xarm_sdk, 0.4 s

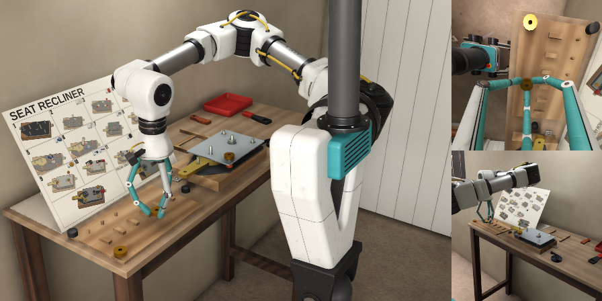R 414 46 49, 1 0 -100, 93 -36 1, 23, tips 0 -18 199, 15 9 199, -15 10 199. Base. Camera -307 790 708, 52 -73 -44, -81 -58 1
arm.set_servo_cartesian([414.1, 46.4, 49.4, 179.6, -0.2, 68.9])
arm.set_gripper_position(112)
arm.move_thumb(0.0, -17.6, 198.7)
arm.move_index(15.4, 9.3, 198.6)
arm.move_middle(-15.3, 9.7, 198.7)
base.move(0.0, 0.0, 0.0)

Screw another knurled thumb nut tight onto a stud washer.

arm.set_servo_cartesian([417.7, -73.4, 70.3, 180.3, 0.1, 78.8])
arm.set_gripper_position(40)
arm.move_thumb(0.0, -4.7, 194.8)
arm.move_index(-0.6, -1.4, 192.5)
arm.move_middle(1.3, -1.2, 191.9)
base.move(0.0, 0.1, 0.0)
